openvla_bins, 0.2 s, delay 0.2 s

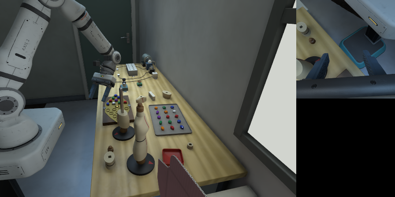R -250 -4 832, -29 94 -20, -91 -20 36, 68. Base. Camera 562, 1 -88 -47

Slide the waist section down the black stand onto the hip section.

131 150 102 134 106 114 156 128 128 128
